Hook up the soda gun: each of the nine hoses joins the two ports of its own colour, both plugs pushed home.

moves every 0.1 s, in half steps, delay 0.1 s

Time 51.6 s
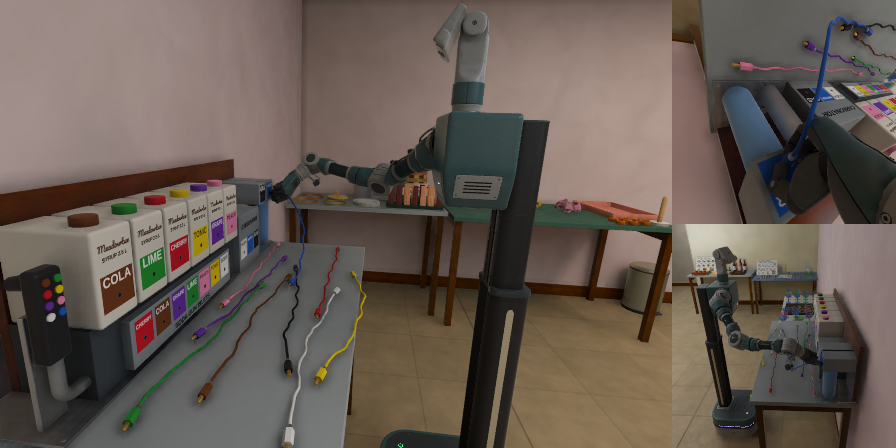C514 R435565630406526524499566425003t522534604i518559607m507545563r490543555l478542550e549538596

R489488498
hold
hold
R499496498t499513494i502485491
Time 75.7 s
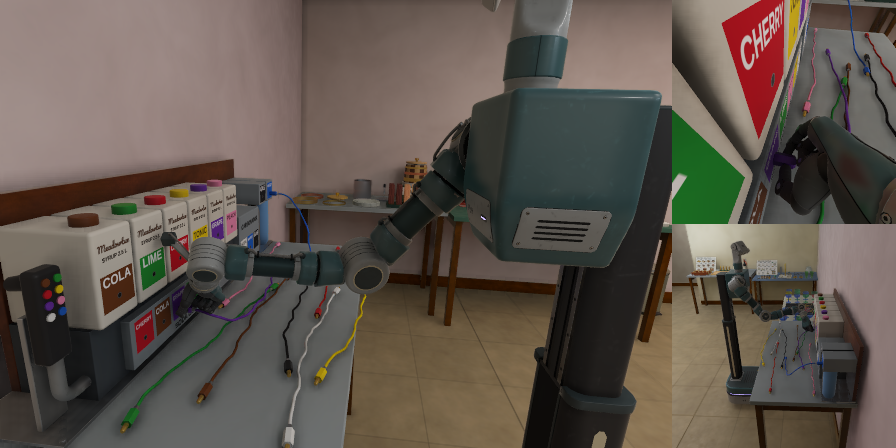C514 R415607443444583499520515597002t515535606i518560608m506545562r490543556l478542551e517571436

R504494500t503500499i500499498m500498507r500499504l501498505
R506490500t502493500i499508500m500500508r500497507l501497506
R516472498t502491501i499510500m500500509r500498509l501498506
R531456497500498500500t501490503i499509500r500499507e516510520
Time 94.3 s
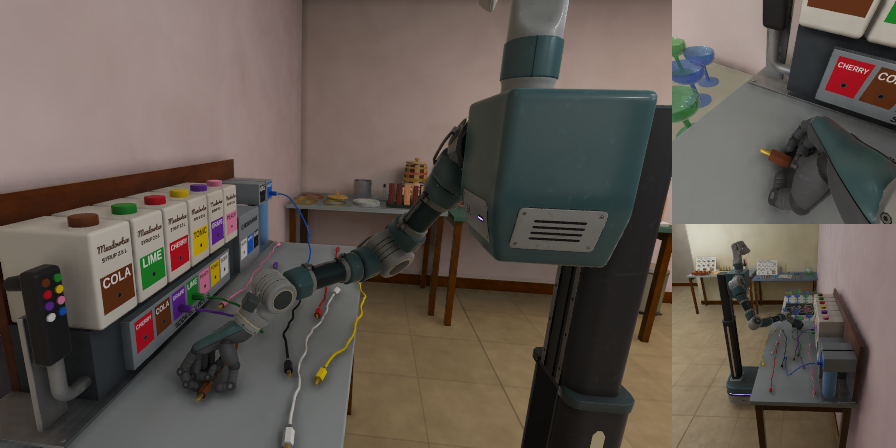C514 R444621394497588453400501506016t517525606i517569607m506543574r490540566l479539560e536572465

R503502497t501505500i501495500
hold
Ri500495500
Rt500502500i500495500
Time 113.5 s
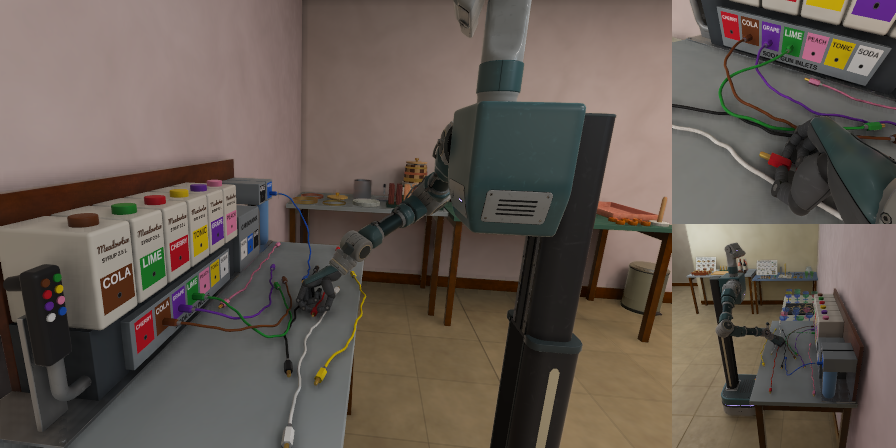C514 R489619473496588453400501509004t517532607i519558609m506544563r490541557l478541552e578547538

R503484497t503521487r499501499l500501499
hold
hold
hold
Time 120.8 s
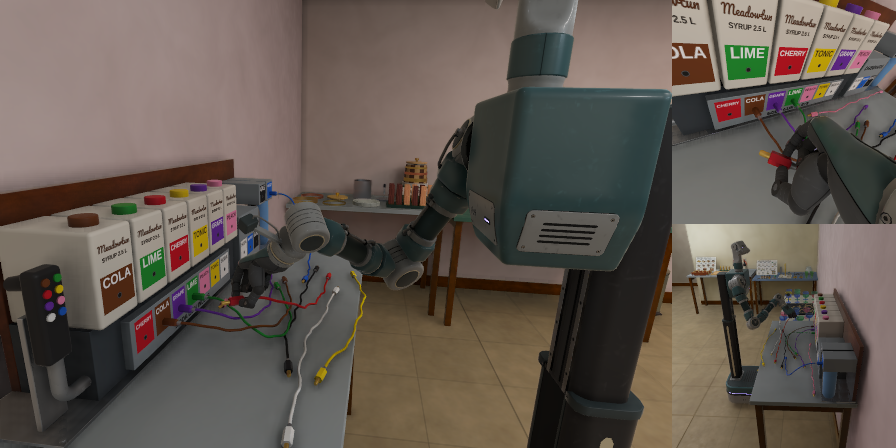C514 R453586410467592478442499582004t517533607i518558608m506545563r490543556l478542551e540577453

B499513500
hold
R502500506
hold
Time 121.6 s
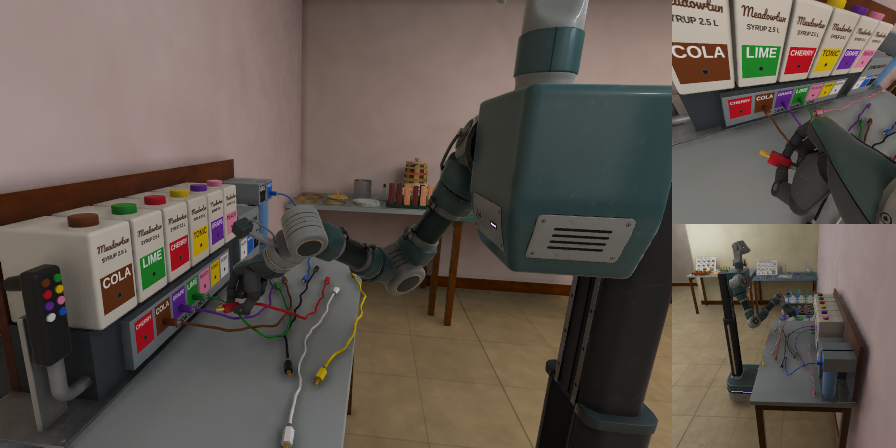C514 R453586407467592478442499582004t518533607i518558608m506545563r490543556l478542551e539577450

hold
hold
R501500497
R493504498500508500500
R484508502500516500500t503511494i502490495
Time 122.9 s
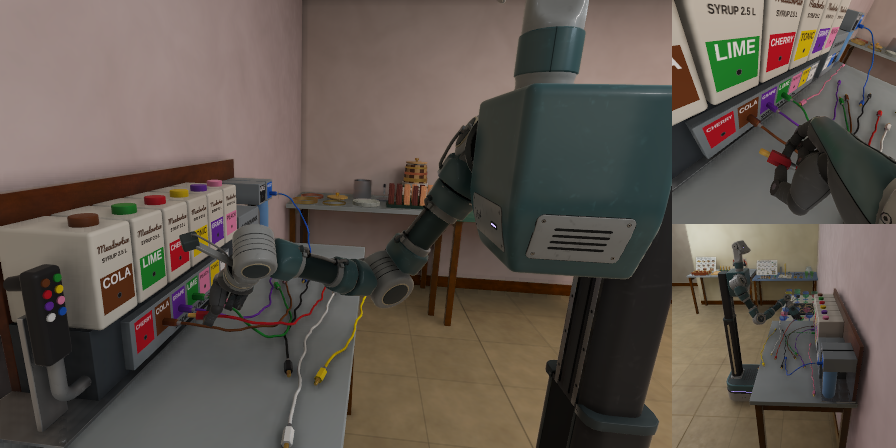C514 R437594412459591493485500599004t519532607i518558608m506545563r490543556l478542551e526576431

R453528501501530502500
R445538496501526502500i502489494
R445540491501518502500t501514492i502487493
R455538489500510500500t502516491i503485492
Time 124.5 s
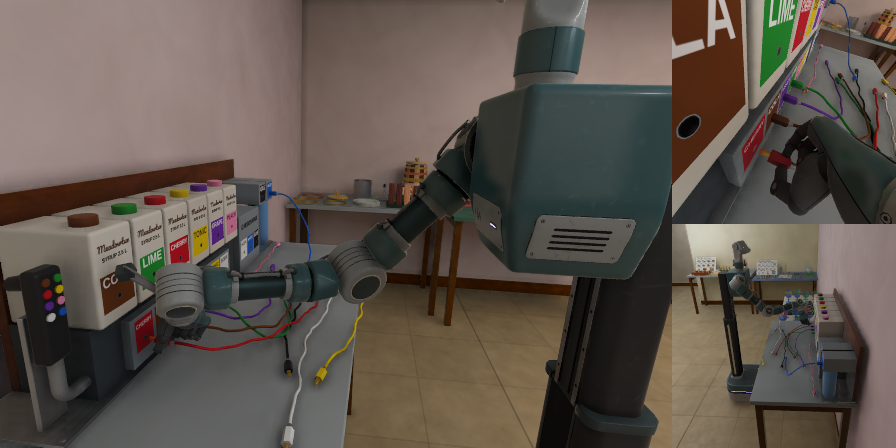C514 R418608411458591504510501599004t519533607i518558608m506545563r490543555l478542550e512567418

R499498498
R496496500501500502500
R493496498e488488507
R491498499e486486508
R492498501e486486503
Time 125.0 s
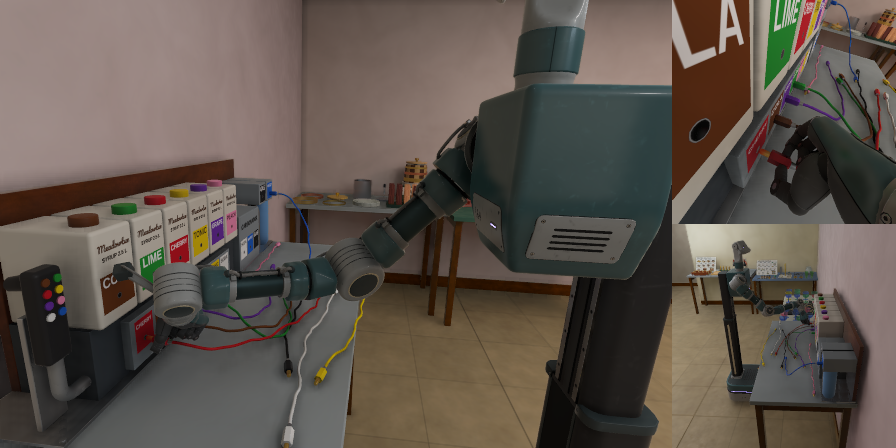C514 R416607411457590504510501599004t519533607i518558608m506545563r490543555l478542550e510565419

R491498499
R493494498501498504500
R493492498501498508500t501510495i502488494l500500501
R491490499501500508500t501512494i503486492
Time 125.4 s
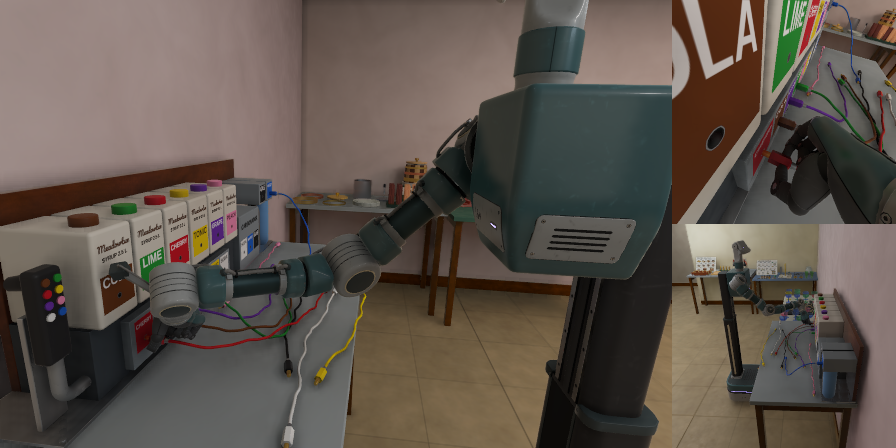C514 R415607412455589504510500600004t518533607i518558608m506545563r490543555l478542551e509565419

R489494498502500510500t502515492i503484490
R488496496502500512500t503517491i504482489
Rt503519489i504481488
Rt503521487i504479486
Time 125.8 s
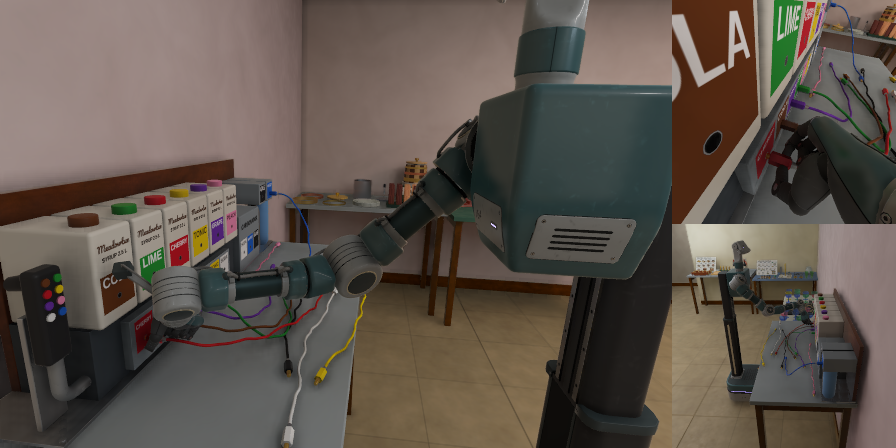C514 R414607412450587505510500599003t517533607i518558608m506545563r490543555l478542551e510565419

Rt504521487
hold
R494494496
R490494495
R483494496500498504500
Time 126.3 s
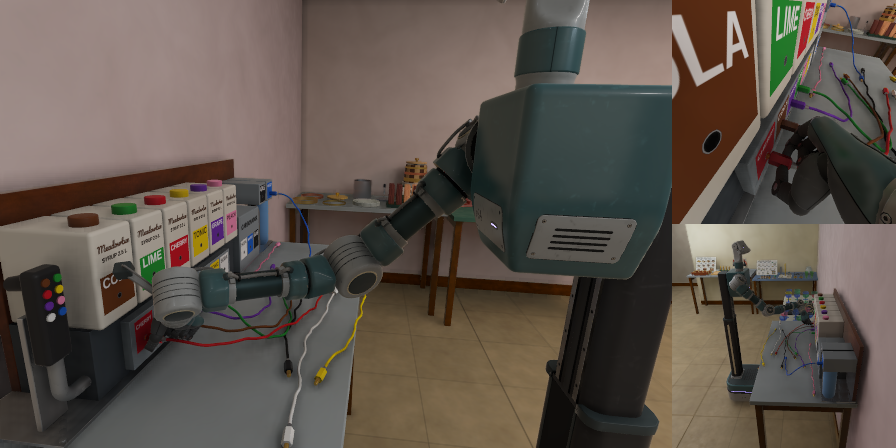C514 R413607412450587505510500599003t518533606i518558608m506545563r490543555l478542551e510565419

R481492495
R477492496e480480499
R479494495e479476502
R479494495t503520488e481480501
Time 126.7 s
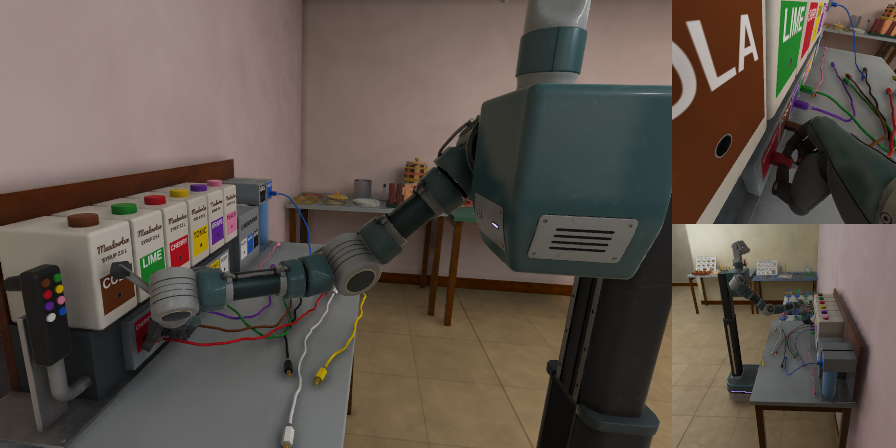C514 R412607412449586505510500599003t517534606i518558608m506545563r490543555l478542551e508563419

R479494495
hold
hold
R495494498501498502500t505519489i505479486
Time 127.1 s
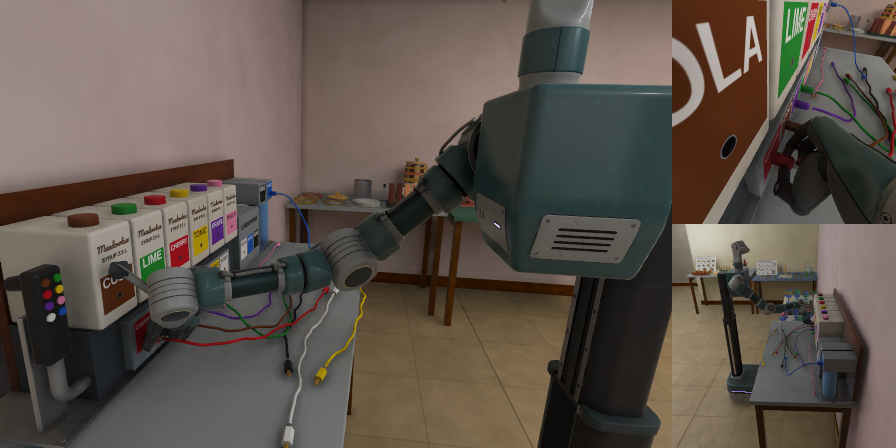C514 R411607412449586505510500599003t515534605i518559608m506545563r490543555l478542551e507562419

R506494500t504513495i503485491m500499502r500499502l500499501
R506494500t502502500i500499497m500498507r500498506l501498505
R506490498t501494500i499510499m500500508r500498509l501498505
R514474497t500491501i498511499m500499508r500498507
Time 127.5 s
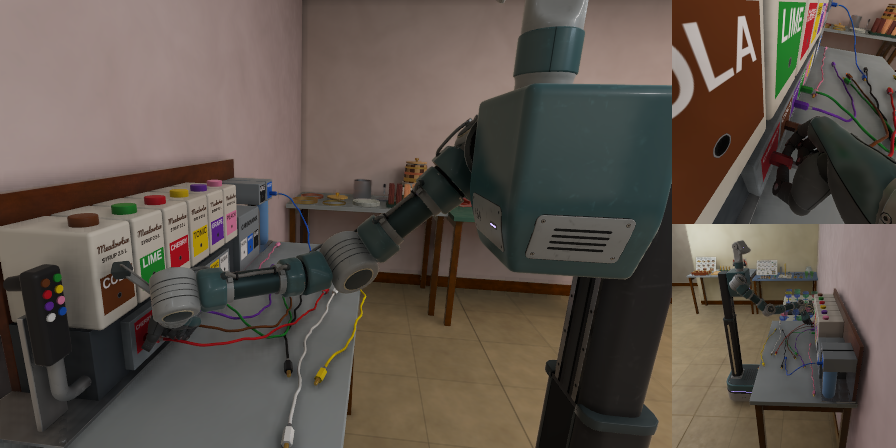C514 R412606411449586505509500600005t517532606i518562608m506544569r490541561l478540555e508564421

R529456497t500491501i499510499m500499504r500499506l500500502
R551442504t500495500i500504500m500499503r500500502l500500502
R568434510t500499499i500500501r500500501e529518547
R580436519l500500502e533518554
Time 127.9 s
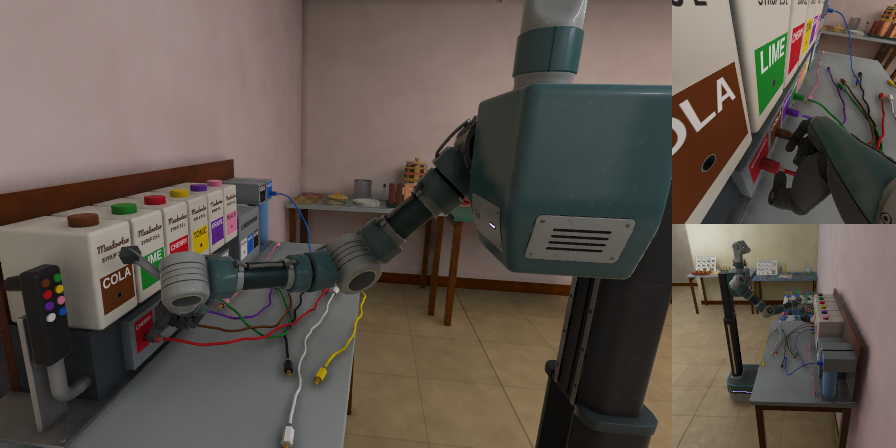C514 R420596412448586505509500600018t517524607i517571607m506543574r490540566l478540557e513567429

R585444525i500499500e538518554
R585448527e542524542
R584448523500500500500l501499501e563550486
R587448525e581568432
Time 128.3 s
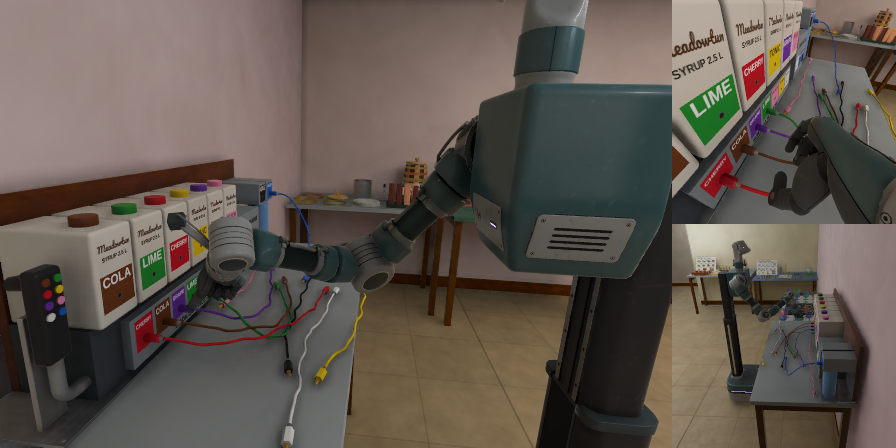C514 R437583418448585504509500600017t517525606i517569608m506543574r490540566l478540559e524574435

R587450526e578558419
R577456526e560538434
R561466524502502499500e543524449
R544476515e527514464
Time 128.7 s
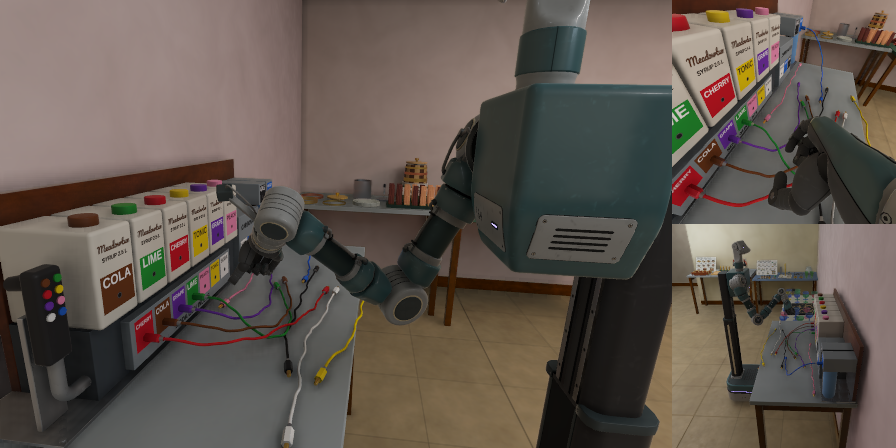C514 R455573424448585504509501600016t517525606i517569608m506543574r490540566l479539560e538584421

R531482507e516508475
R516490502e508502486
hold
hold
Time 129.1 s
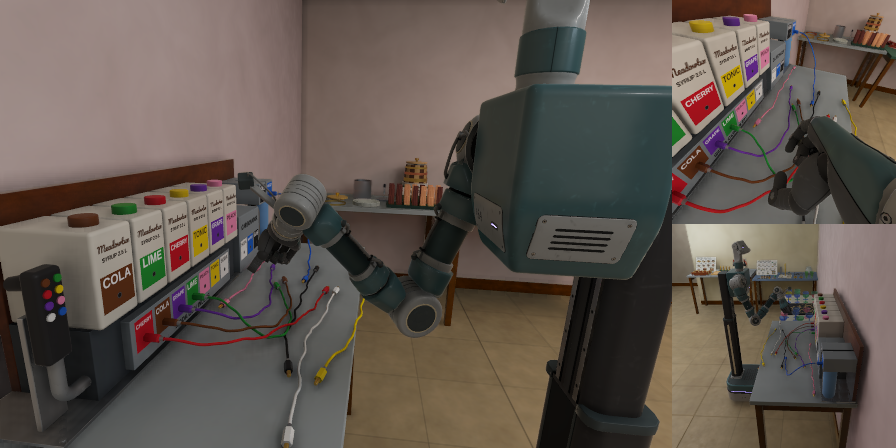C514 R460570426448585505509500600017t517525606i517569608m506543574r490540566l479539560e541585418

hold
hold
R502500499502498499500
R500504504502494495500
R497510510505488490500e504502509
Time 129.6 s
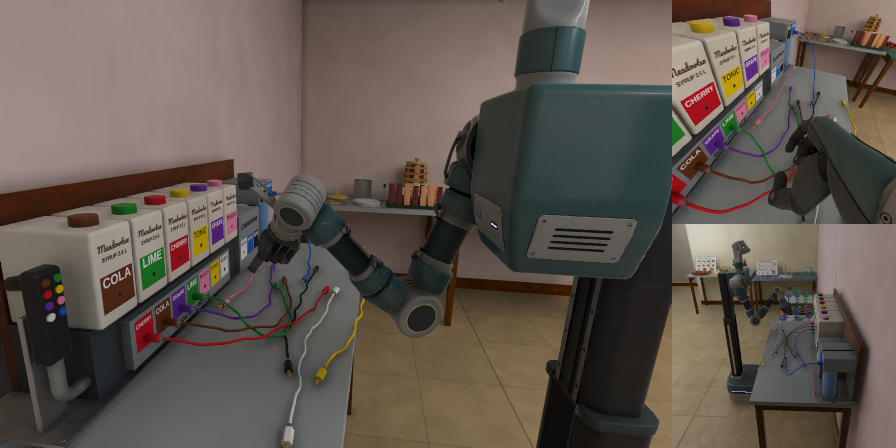C514 R460570427450586505507499600017t517525606i517569608m506543574r490540566l479539560e541585418

R495518515508480486500e508502514
R493524522510474481500e512504521
R492528529513468478500e513502527
R492532535516462475500e517502532
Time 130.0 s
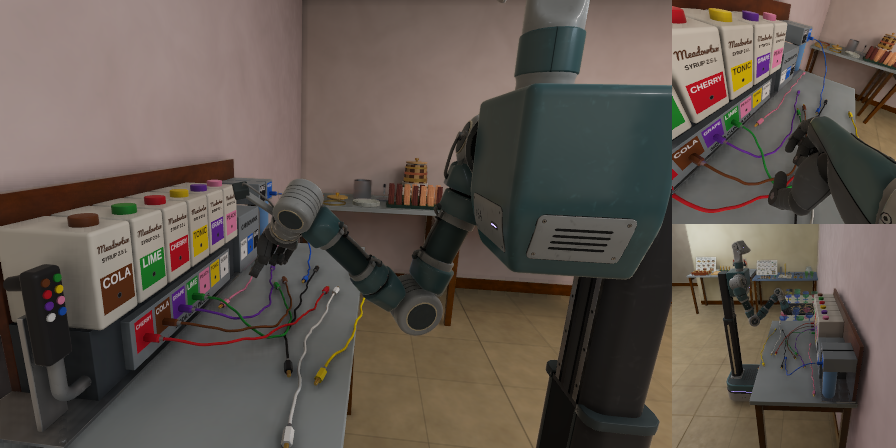C514 R458576432461592503488492599017t517525606i517569608m506543574r490540566l479539560e543585423

R494536541517458472500e519502538
R495536547518454469500e520502542
R497538555520450469500e523500543
R500536560523446470500e526498546
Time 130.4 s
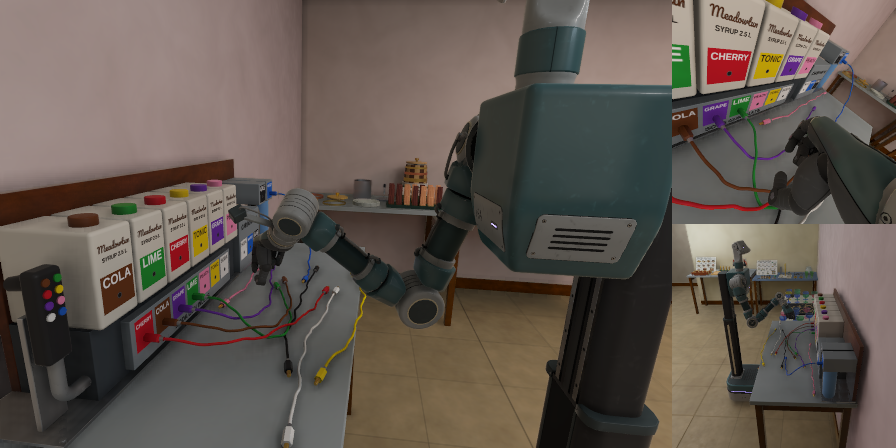C514 R457584443482598506452486587017t517525606i517569608m506543574r490540566l479539560e547586431

R502532566525444469500e528496549
R503528569525444471500e528494549
R505522573526444473500e530492551
R506516577527444477500e530490551
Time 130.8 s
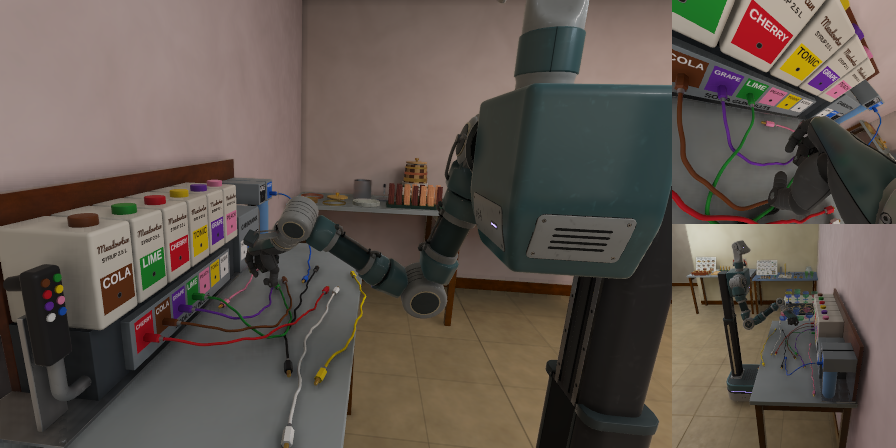C514 R458591457497598519422486560017t517525606i517569608m506543574r490540566l479539560e553584442

R507510579529446480500e530488551
R507502579530448482500e529486549
R508496576528450485500e528484545
R507488574530454489500e527482541
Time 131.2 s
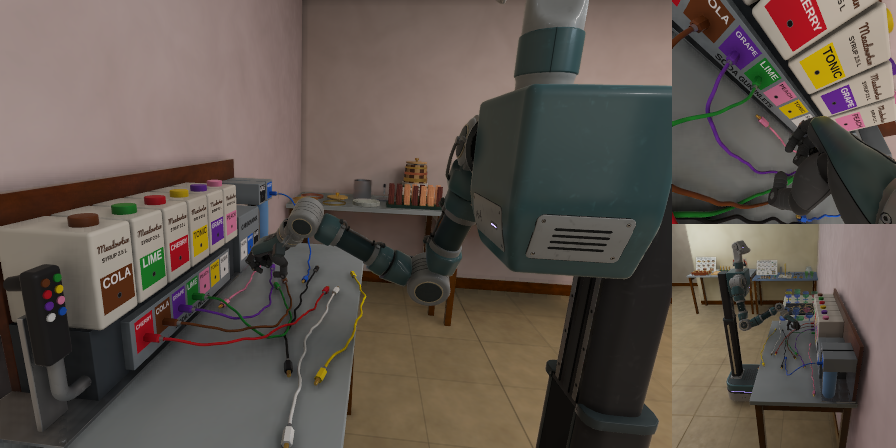C514 R459592475500592539403491522017t517525606i517569608m506543574r490540566l479539560e559581453

R506484571529460491500e524482540
R504480565528464494500e521482537
R503476559526468496500e519484531
R504474550525472497500e517486528
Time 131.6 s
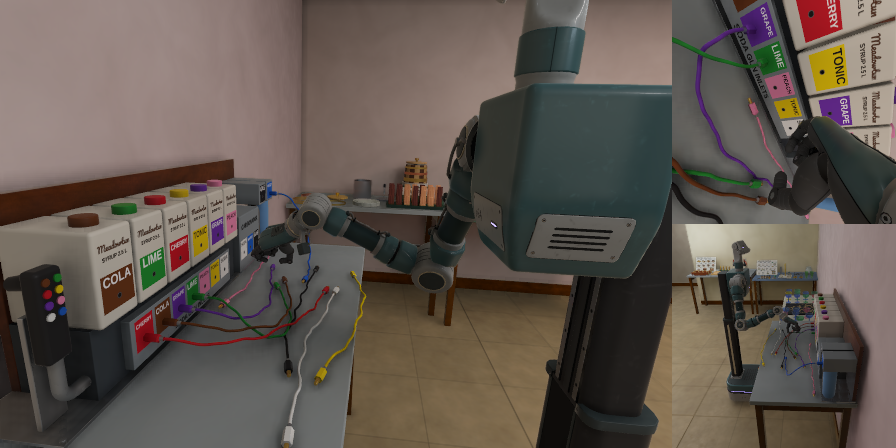C514 R459588493490581558401496488017t517525606i517569608m506543574r490540566l479539560e564577460

R503476542521476498500e515486522
R502480533517482500500e512488519
R503484525515488501500e509490514
R503488514509492501500e505494509
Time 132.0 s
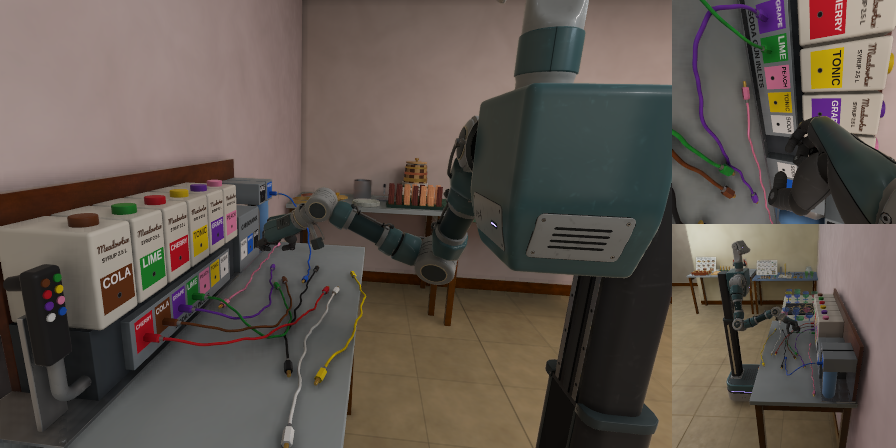C514 R459584501482573566403499474017t517525606i517569608m506543574r490540566l479539560e566575464

R502492506504496500500
hold
hold
R502512512
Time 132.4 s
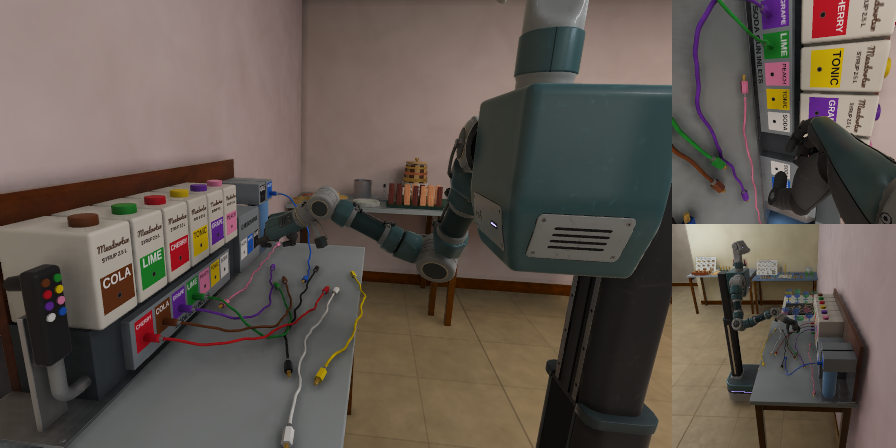C514 R459583503480571568404500472017t517525606i517569608m506543574r490540566l479539560e567574465

R504528528
R508542544
R509552552
R509556557
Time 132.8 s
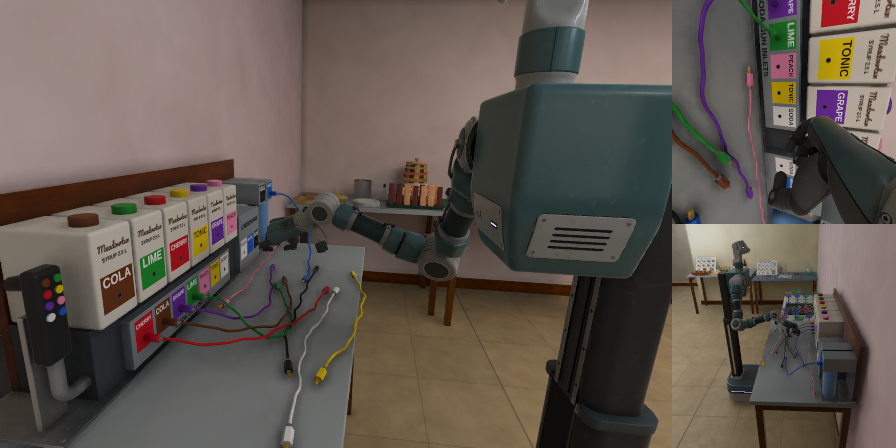C514 R460590510480571568404500472017t517525606i517569608m506543574r490540566l479539560e569573467

R509554557
R508546548499500503500
R506538538
R506528528
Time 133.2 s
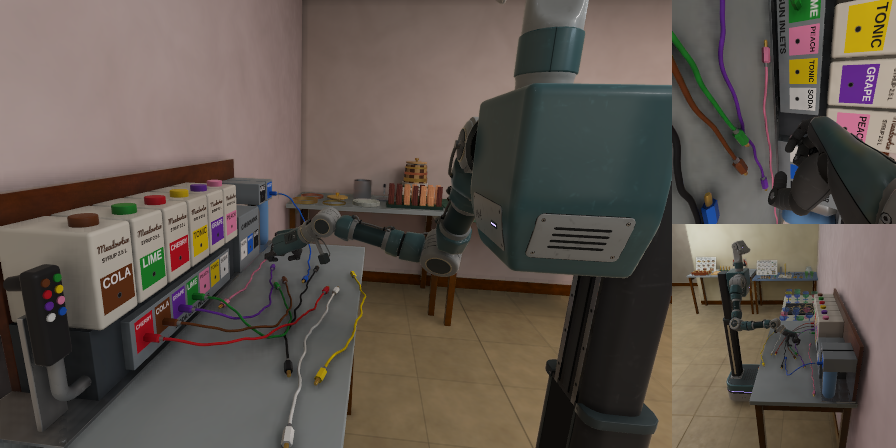C514 R462602523480571567404499472017t517525606i517569608m506543574r490540566l479539560e570571469

R505518518
R503508507
hold
hold
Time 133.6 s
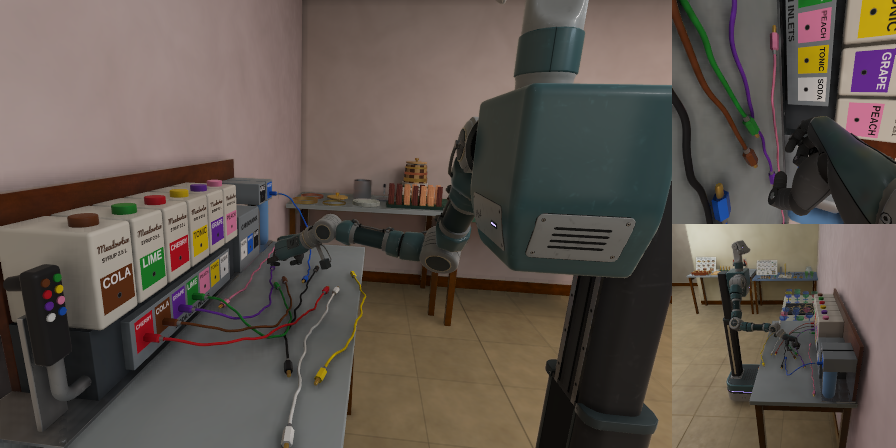C514 R462605526480571567404499472017t517525606i517569608m506543574r490540566l479539560e570571470

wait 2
R501512497497500499500
R499528498492500497500
R498540501488500496500
R499546503488500496500e481498501
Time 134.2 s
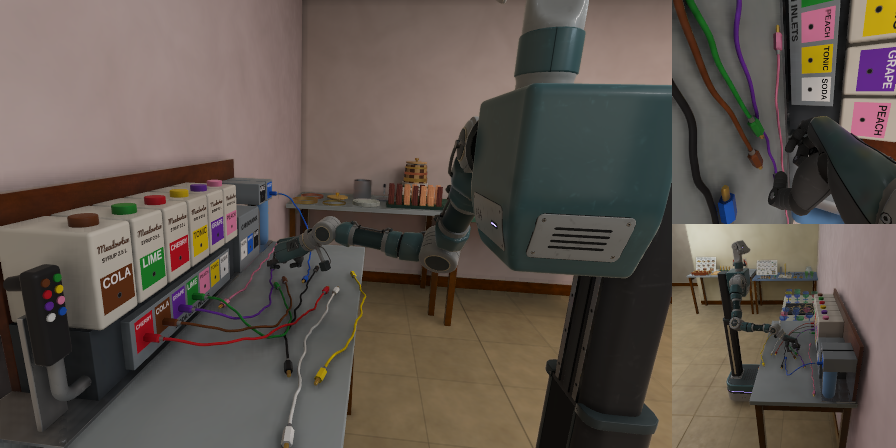C514 R462610526481574564404499472017t517525606i517569608m506543574r490540566l479539560e568570471

R500544500493500498500
R501536497496500500500
R501522497
R501514497
